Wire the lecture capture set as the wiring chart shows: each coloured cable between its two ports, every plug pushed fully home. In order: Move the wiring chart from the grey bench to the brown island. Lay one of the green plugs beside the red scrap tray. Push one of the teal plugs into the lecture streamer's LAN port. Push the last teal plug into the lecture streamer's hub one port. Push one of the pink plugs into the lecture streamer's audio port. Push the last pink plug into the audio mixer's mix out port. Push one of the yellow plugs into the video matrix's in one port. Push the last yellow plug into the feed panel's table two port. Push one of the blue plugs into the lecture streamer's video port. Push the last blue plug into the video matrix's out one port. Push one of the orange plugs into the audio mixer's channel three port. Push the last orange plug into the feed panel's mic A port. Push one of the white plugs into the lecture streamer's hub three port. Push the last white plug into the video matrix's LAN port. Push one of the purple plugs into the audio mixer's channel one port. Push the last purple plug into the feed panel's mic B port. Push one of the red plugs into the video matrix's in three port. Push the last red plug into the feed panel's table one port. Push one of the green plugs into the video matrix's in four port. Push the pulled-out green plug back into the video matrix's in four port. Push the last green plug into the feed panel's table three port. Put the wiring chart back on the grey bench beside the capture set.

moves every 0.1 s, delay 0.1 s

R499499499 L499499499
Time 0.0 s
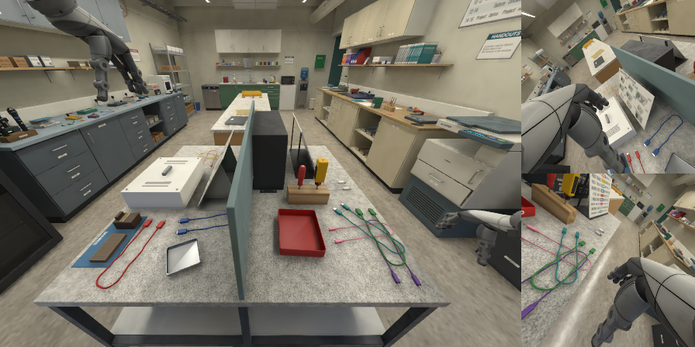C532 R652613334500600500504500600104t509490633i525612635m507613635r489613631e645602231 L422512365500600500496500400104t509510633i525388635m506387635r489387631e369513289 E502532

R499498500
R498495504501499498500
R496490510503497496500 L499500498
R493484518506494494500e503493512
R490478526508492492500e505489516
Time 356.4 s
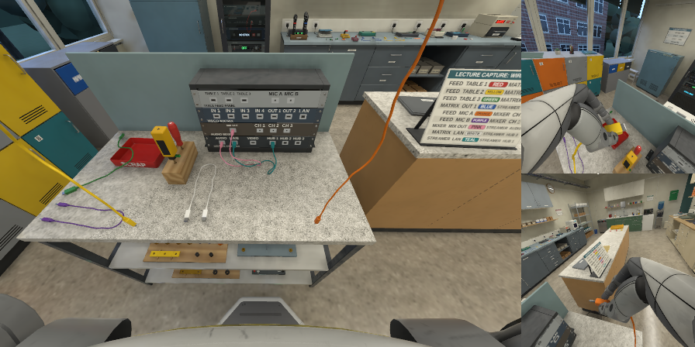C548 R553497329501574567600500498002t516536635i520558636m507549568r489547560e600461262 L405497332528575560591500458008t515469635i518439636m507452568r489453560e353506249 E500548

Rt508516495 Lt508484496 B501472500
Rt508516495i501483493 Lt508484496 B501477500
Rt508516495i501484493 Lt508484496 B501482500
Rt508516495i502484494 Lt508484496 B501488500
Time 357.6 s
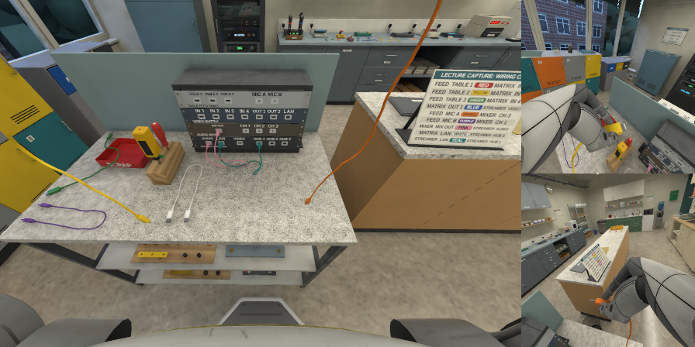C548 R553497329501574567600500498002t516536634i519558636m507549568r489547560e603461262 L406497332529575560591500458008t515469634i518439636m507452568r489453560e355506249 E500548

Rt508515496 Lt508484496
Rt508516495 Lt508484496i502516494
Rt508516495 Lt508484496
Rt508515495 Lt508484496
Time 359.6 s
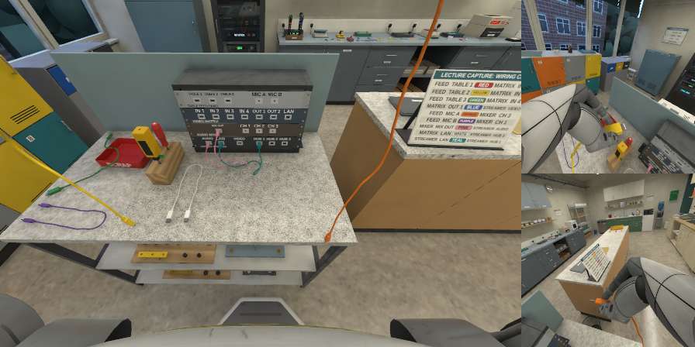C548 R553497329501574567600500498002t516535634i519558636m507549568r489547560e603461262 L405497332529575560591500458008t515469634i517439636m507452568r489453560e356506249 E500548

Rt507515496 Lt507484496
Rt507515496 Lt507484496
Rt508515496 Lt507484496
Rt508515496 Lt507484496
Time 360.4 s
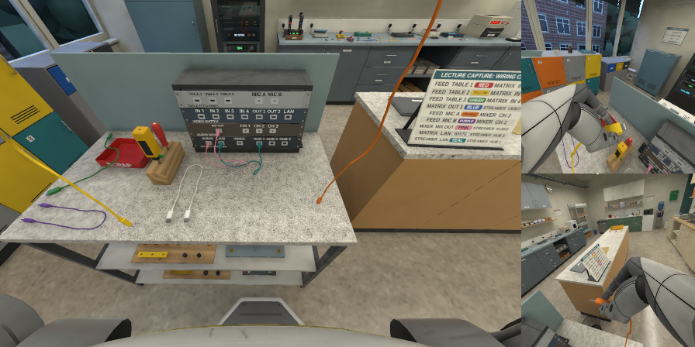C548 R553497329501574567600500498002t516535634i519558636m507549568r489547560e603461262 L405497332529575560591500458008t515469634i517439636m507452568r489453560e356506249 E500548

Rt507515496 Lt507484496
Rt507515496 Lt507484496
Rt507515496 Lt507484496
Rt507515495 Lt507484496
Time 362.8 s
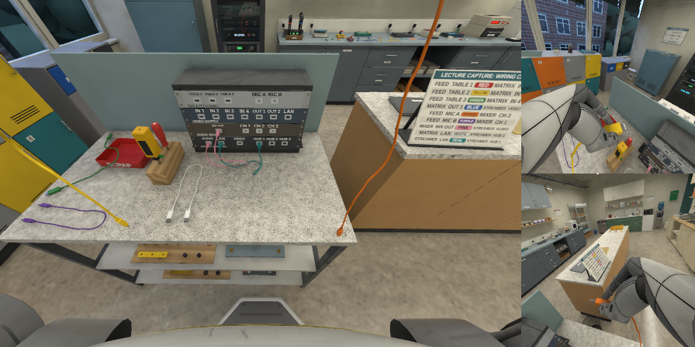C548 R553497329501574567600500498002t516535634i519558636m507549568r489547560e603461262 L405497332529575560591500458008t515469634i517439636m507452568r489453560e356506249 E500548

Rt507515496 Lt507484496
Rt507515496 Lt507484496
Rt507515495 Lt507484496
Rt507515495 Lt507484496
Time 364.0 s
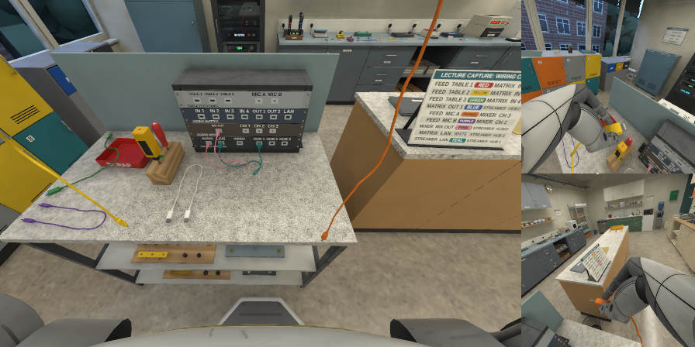C548 R553497329501574567600500498002t516535634i519558636m507549568r489547560e603461262 L405497332529575560591500458008t515469634i517439636m507452568r489453560e356506249 E500548

Rt507515495 Lt506484496
Rt507515495 Lt506484496
Rt507515496 Lt506484496
Rt507515496 Lt506484496
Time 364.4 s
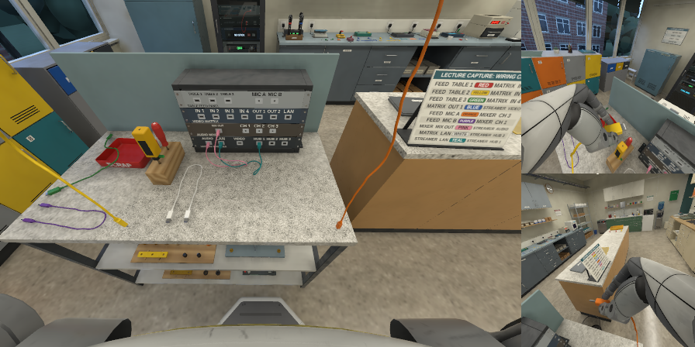C548 R553497329501574567600500498002t516535634i519558636m507549568r489547560e603461262 L405497332529575560591500458008t515469634i517439636m507452568r489453560e356506249 E500548

Rt507515496 Lt506484496
Rt507515496 Lt506484496
Rt507515496 Lt506484496
Rt507515496 Lt506484496
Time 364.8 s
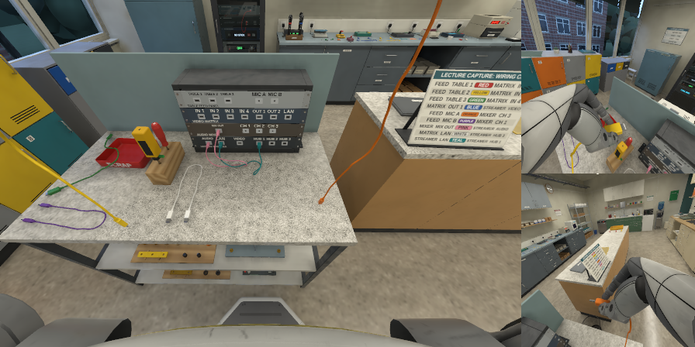C548 R553497329501574567600500498002t516535634i519558636m507549568r489547560e603461262 L405497332529575560591500458008t515469634i517439636m507452568r489453560e356506249 E500548

Rt507515495 Lt506484496
Rt507515495 Lt506484496
Rt507515495 Lt506484496
Rt507515496 Lt506484496
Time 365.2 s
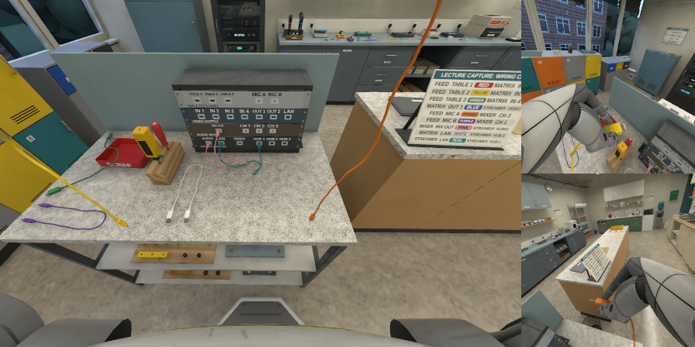C548 R553497329501574567600500498002t516535634i519558636m507549568r489547560e603461262 L405497332529575560591500458008t515469634i517439636m507452568r489453560e356506249 E500548

Rt507515496 Lt506484496
Rt507515496 Lt506484496
Rt507515496 Lt506484496
Rt507515496 Lt506484496
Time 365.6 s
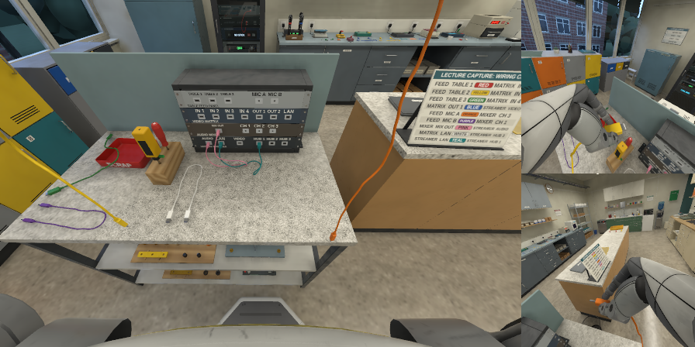C548 R553497329501574567600500498002t516535634i519558636m507549568r489547560e603461262 L405497332529575560591500458008t515469634i517439636m507452568r489453560e356506249 E500548

Rt507515496 Lt506484496
Rt507515495 Lt506484496
Rt507515495 Lt506484496
Rt507515495 Lt506484496
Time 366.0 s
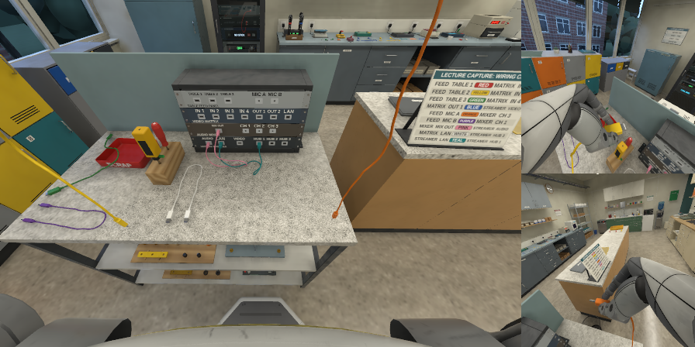C548 R553497329501574567600500498002t516535634i519558636m507549568r489547560e603461262 L405497332529575560591500458008t515469634i517439636m507452568r489453560e356506249 E500548

Rt507515496 Lt506484496
Rt507515496 Lt506484496
Rt507515496 Lt506484496
Rt507515496 Lt506484496
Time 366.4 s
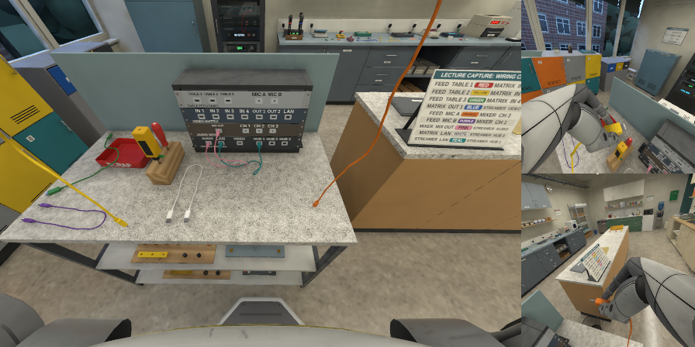C548 R553497329501574567600500498002t516535634i519558636m507549568r489547560e603461262 L405497332529575560591500458008t515469634i517439636m507452568r489453560e356506249 E500548

Rt507515496 Lt506484496
Rt507515496 Lt506484496
Rt507515495 Lt506484496
Rt507515495 Lt506484496
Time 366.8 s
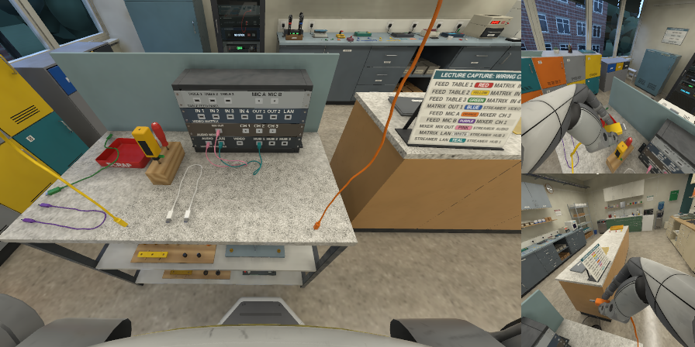C548 R553497329501574567600500498002t516535634i519558636m507549568r489547560e603461262 L405497332529575560591500458008t515469634i517439636m507452568r489453560e356506249 E500548

R503500499t507515495 Lt506484496
R515501505501492502500t507515496 Lt506484496
R532502514502482504500t507515496 Lt506484496
R549505522503473506500t507518495i503480492 Lt506484496
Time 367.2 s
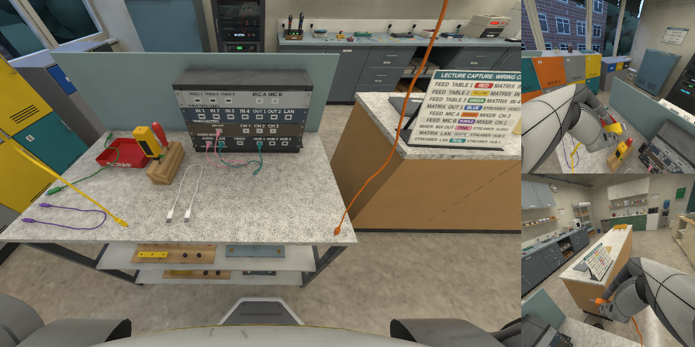C548 R556497331495574567600501506002t516535634i519558636m507549568r489547560e607463261 L405497332529574560591499458008t515469634i517439636m507452568r489453560e357506249 E500548

R559508526503468507500t507521493i503477490 Lt506484496
R561512530502466508500t508525491i505475488 Lt506484496
R557514532502465509500t508528489i506472486 Lt506484496
R550522534501465509500t508531487i506470483 Lt506484496
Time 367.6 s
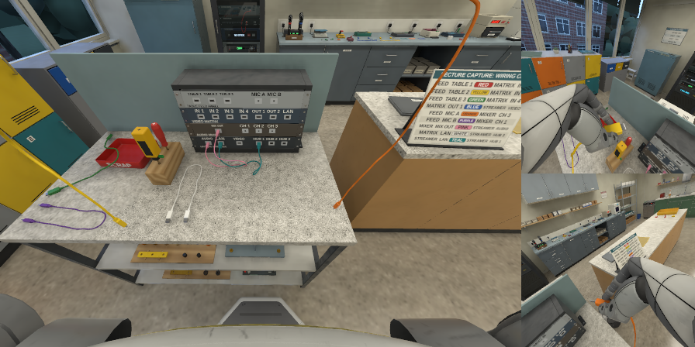C548 R576501342459570558587511549002t516535634i518557636m507549568r489547560e636489253 L406497332529575560590500457008t515469634i517439636m507452568r489453560e355506249 E500548

R543529537500465509500t509533486i507469482 Lt505484496
R531540537500465509500t509533486i507469483 Lt505484496
R519549535499466509500t509532486 Lt505484496
R512558530498471509500t509532486 Lt505484496
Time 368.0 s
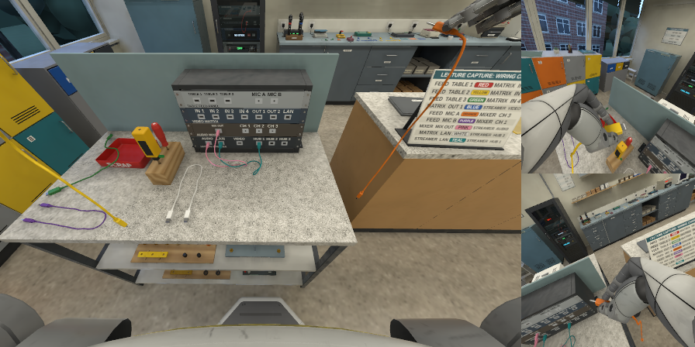C548 R590515356428564527550521584001t516536634i518557635m507549568r489547560e647510246 L405497332529575560591500457008t515469634i517439636m507452568r489453560e355506249 E500548

R507563525496477508500t508532486 Lt505484496
R504567519494484507500t508532487 Lt505484496
R502569514491490507500t508532487e497505526 Lt505484496
R499570509490494506500t508532487 Lt505484496
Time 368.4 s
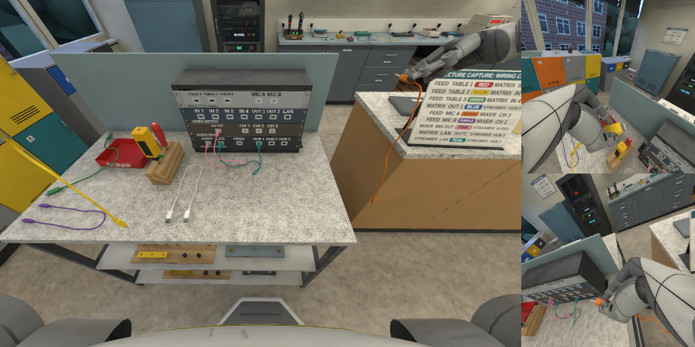C548 R593542364418557497519532593001t516536634i518557636m507549568r489547560e647513255 L405497332529575560591500458008t515469634i517439636m507452568r489453560e355506249 E500548

R496570505490495505500t508532487 Lt505484496
R492571502490495504500t508532487 Lt505484496
R488570502490495503500t508532486e498524531 Lt505484496
R486563501491496503500t508532486e498527530 Lt505484496
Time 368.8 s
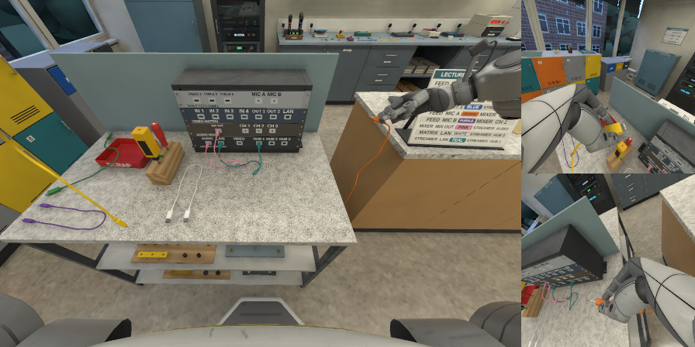C548 R591571366415549482509547588001t516536634i518557636m507549568r489547560e646517266 L405497332529575560591500458008t515469634i517439636m507452568r489453560e355506249 E500548

R486554500491497502500t508532487e498529526 Lt505484496
R488542499493497502500t508532487e498527521 Lt505484496
R490533499495498501500t508530488i507470484e498525517 Lt505484496
R494519499497499500500t507522492i504477489m500500499 Lt505484496
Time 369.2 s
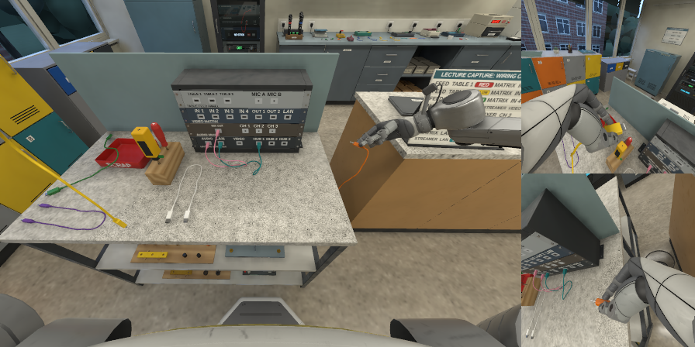C548 R585594366414543471502558581001t516536634i518557636m507549568r489547560e646531278 L405497332529575560591500457008t515469634i517439636m507452568r489453560e355506249 E500548

R497507499499500500500t507515496i503484494 Lt505484496
Rt507515496 Lt505484496
Rt507515496 Lt505484496i503517494
Rt507515496i502483493 Lt505484496
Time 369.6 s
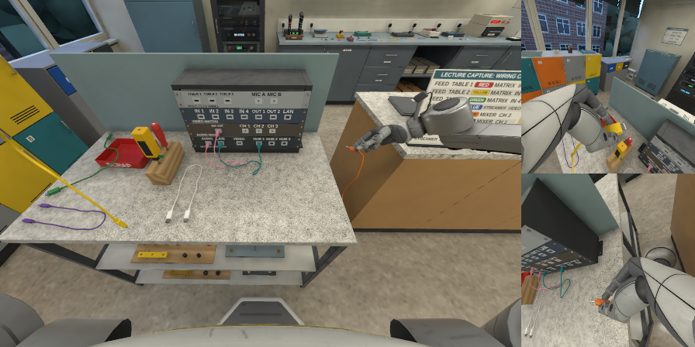C548 R584596366414543471502559581002t516535635i519558636m507549567r489547560e646532279 L405497332529575560591500458008t515469634i517439636m507452568r489453560e355506249 E500548

Rt507515495 Lt505484496
R499499499t507516495i502484493 Lt505484496
Rt507516495 Lt505484496
Rt507516495m500499501 Lt505484496
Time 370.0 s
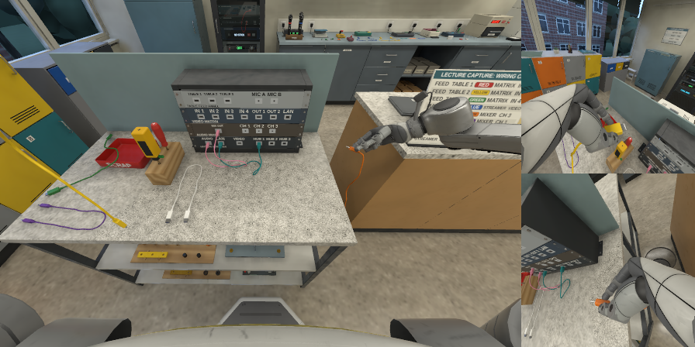C548 R584596366414543471502559581002t516535635i519557636m507549567r489547560e646532279 L405497332529575560591500458008t515470634i517439636m507452568r489453560e355506249 E500548

R499499499t507516495 Lt505484496
Rt507516495 Lt505484496
Rt507515495 Lt505484496
Rt507515495 Lt505484496
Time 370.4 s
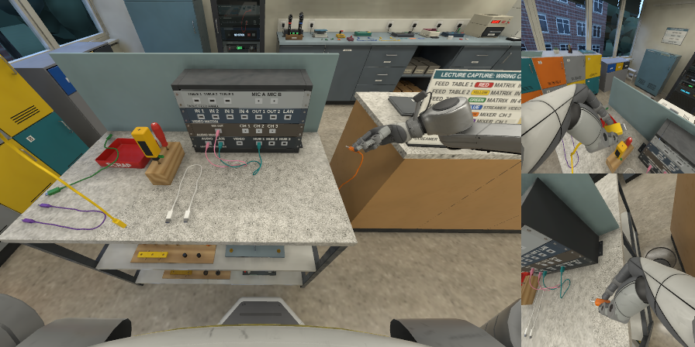C548 R584596366414543471502559581001t516535634i519558636m507548568r489547560e646532279 L405497332529575560591500458008t515470634i517439636m507452568r489453560e355506249 E500548

Rt507515495 Lt505484496
Rt507516496 Lt505484496
Rt507516496 Lt505484496
Rt507516496 Lt505484496
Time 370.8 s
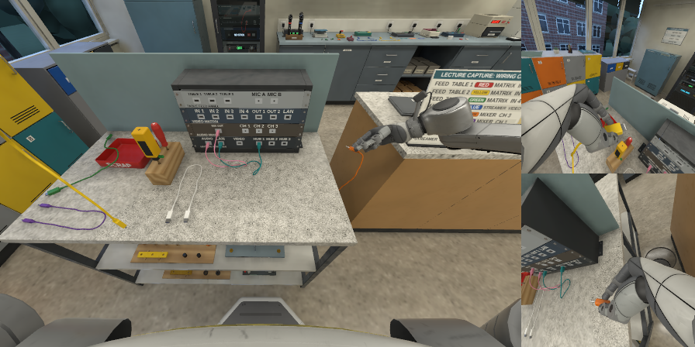C548 R584596366414543471502559581002t516535634i519557636m507548568r489547560e646532279 L405497332529575560591500458008t515470634i517439636m507452568r489453560e355506249 E500548

Rt507516495 Lt505484496
Rt507516495 Lt505484496
Rt507516495 Lt505484496
Rt507515495 L505499499t505484496
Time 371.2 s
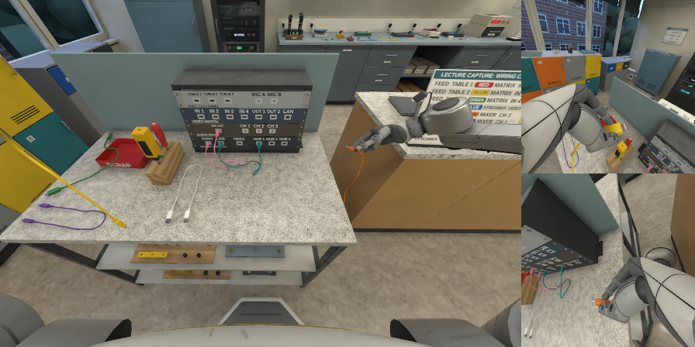C548 R584596366414543471502559581001t516535634i519558636m507548568r489547560e646532279 L405497332529575560591500458008t515470634i517439636m507452568r489453560e355506249 E500548

Rt507515495 L515499501500498500500t505484496
Rt507515495 L525498502500496500500t505484496
Rt507516496 L532498504500494501500t505484496
Rt507516496 L535498504499492501500t505484496
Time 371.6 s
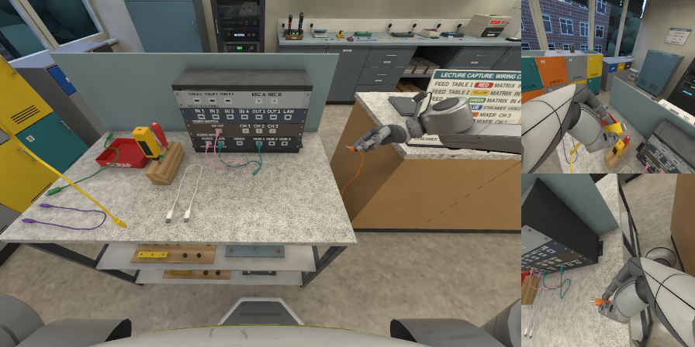C548 R584596366414543471502559581002t516535634i519557636m507548568r489547560e646532279 L414497333525575562593500462008t515470634i517439636m507452568r489453560e359500257 E500548

Rt507516496 L536498504499490500500t505482495i503518492
Rt507516495 L541497505499490500500t506479494i504521491e534462531
Rt507516495 L551497506499489500500t506476493i505524489e547450526
Rt507516495 L561496507499487500500t506473491i502527487e562440522
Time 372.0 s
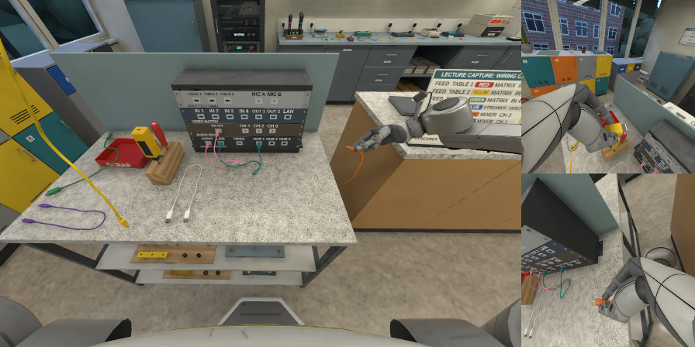C548 R584595366414543471502559581001t516535634i519558636m507548568r489547560e646532279 L432496336516576564597500476007t515469634i524440636m507452568r489453560e374484269 E500548

Rt507515495 L568495508498484500500t507470489i500531483e577437519
Rt507515495 L570495509498483501500t507467487e589441514
Rt507516495 L570496509499482501500t507466487e595452511
Rt507516496 L566497509499483500500t507467487e595465509
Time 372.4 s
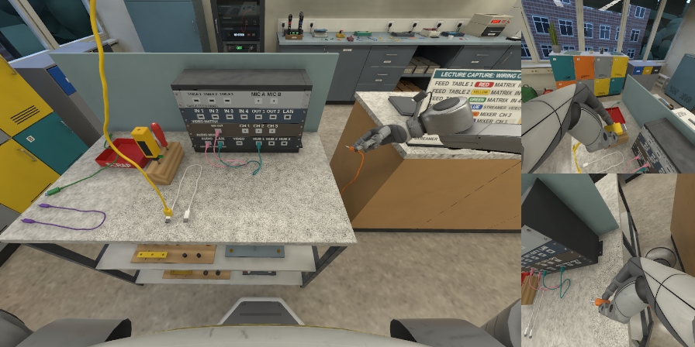C548 R584596366414543471502559581002t516535634i519557636m507548568r489547560e645532279 L459494340499577564600501501007t515469634i518440635m507452568r489453560e408460274 E500548

Rt507516496 L561497508499484499500t507467487e590478509
Rt507516496 L554496507499486499500e579490511
Rt507516495 L544497506499489499500e566497508
Rt507516495 L536499505500491499500e557500502
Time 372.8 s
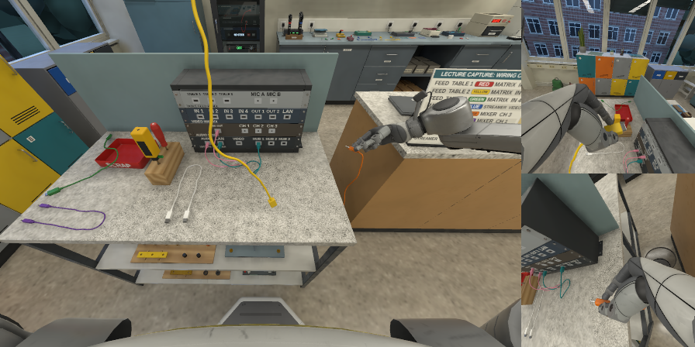C548 R583596366414543471502559581002t516535635i519558636m507548568r489547560e645532279 L480493342486578561598501521007t515469634i518440635m507452568r489453560e435454276 E500548

Rt507516495 L531499504500492499500e553502498
Rt507515495 L529507503500493499500e548505501
Rt507515495 L526525503500495500500e537510510
Rt507516495 L517544505e522512518
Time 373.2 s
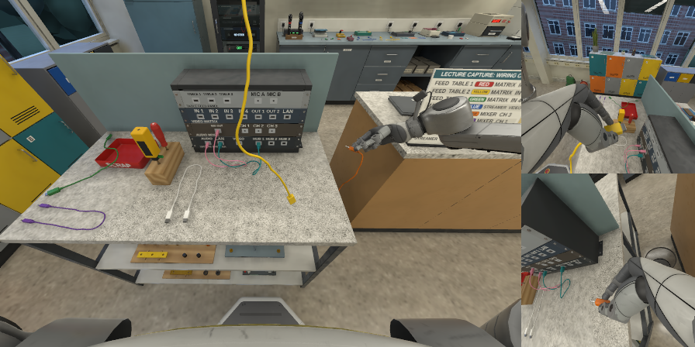C548 R583595366414543471502559581001t516535634i519558636m507548568r489547560e645532279 L494495344479578559594500533007t515469634i518440635m507452568r489453560e457454276 E500548

Rt507516496 L500556509499501499500e504511522
Rt507516496 L481556513499503499500e488508521
Rt507516496 L463548517500504499500e475507520
Rt507516495 L451538520500504499500e467506519
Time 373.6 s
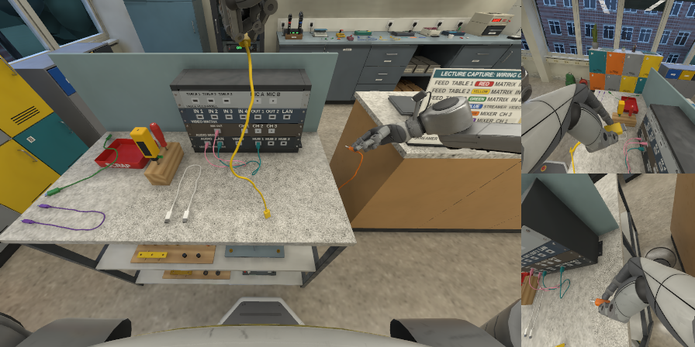C549 R583596366414542471502559581001t516535635i519558636m507548568r489547560e645532278 L492518349480578559595501532007t515469634i518440635m507452568r489453560e459458282 E500548

Rt507516495 L446531524499503499500e463507518
Rt507516495 L447530528499503499500
Rt507516495 L451532533500504500500
Rt507516495 L455534537500505500500e467520528
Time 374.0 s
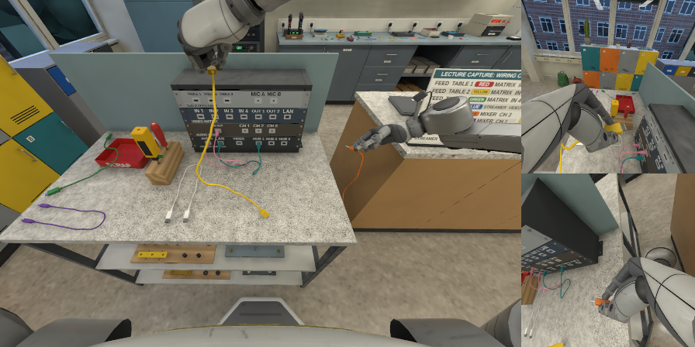C548 R583595366414543471502559581001t516535635i519558636m507548568r489547560e645532278 L469534363484579560597500526007t515469634i518440635m507452568r489453560e442462292 E500548

Rt507515495 L458536538500507500500e466525532
Rt507515495 L460540538500508500500e467528531
Rt507516495 L463544535500509500500e466533531
Rt507516496 L467549529501509500500e471534528
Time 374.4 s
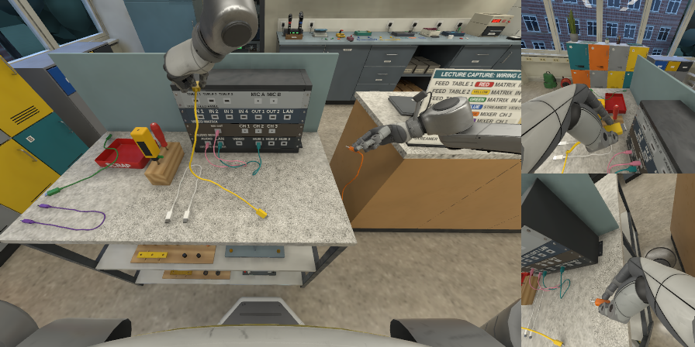C549 R583596366414543471502559581001t516535634i519558636m507548568r489547560e645532278 L454551379490579560599500516007t515469634i518440635m507452568r489453560e427473304 E500548

Rt507516496 L472555520501509500500
Rt507516496 L479558513501509500500e483532524
Rt507516495 L485557510501509500500e484537526
Rt507516495 L489549512501507500500e489534523
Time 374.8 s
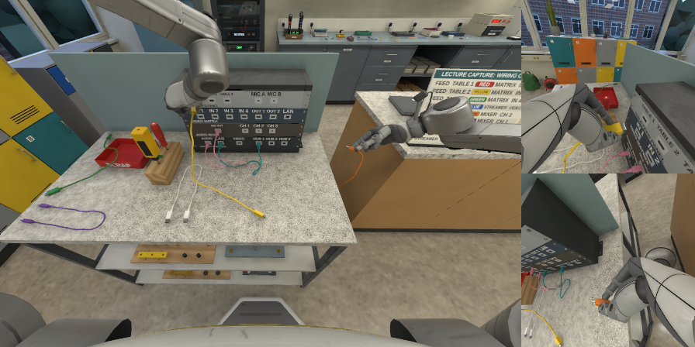C549 R584595366414543471502559581001t516535635i519558636m507548568r489547560e645532278 L446572386497579561600500504007t515469634i518440635m507452568r489453560e421483311 E500548

Rt507516495 L491535516500505500500
Rt507516495 L493522518500503500500
Rt507516495 L494513517
Rt507516495 L496508512
